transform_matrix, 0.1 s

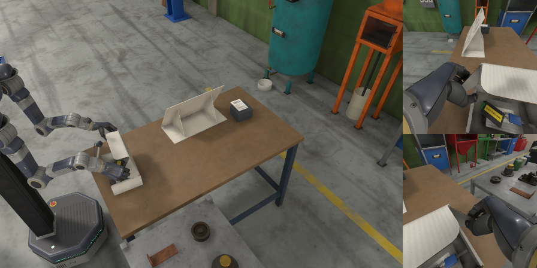R 554 -345 984, 43 40 -81, 69 -72 1, 0, tips 15 43 122, 19 55 124, 4 56 125, -12 53 121, -28 55 110. L 521 -72 981, 34 -47 -82, -81 -59 0, 37, tips 15 -22 124, 21 -76 126, 4 -74 125, -12 -72 122, -27 -73 109. Base. Camera 639 -1421 2186, 21 69 -69, 94 -33 -4
right matrix: 0.580 0.694 0.426 0.554 0.569 -0.720 0.399 -0.345 0.583 0.011 -0.812 0.984; gripper: 0.000; thumb: 0.015 0.043 0.122; index: 0.019 0.055 0.124; middle: 0.004 0.056 0.125; ring: -0.012 0.053 0.121; little: -0.028 0.055 0.110
left matrix: 0.481 -0.810 0.335 0.521 -0.663 -0.586 -0.466 -0.072 0.574 0.002 -0.819 0.981; gripper: 0.037; thumb: 0.015 -0.022 0.124; index: 0.021 -0.076 0.126; middle: 0.004 -0.074 0.125; ring: -0.012 -0.072 0.122; little: -0.027 -0.073 0.109
base: 0.000 0.000 0.000

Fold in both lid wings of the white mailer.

right matrix: 0.584 0.699 0.413 0.555 0.570 -0.715 0.405 -0.342 0.578 -0.001 -0.816 0.979; thumb: 0.017 0.062 0.113; index: 0.020 0.041 0.118; middle: 0.005 0.051 0.122; ring: -0.012 0.051 0.120
left matrix: 0.410 -0.866 0.285 0.517 -0.709 -0.500 -0.497 -0.081 0.573 0.002 -0.819 0.982; gripper: 0.035; index: 0.021 -0.072 0.125; middle: 0.005 -0.072 0.125; little: -0.027 -0.074 0.109
base: 0.000 0.000 -0.001
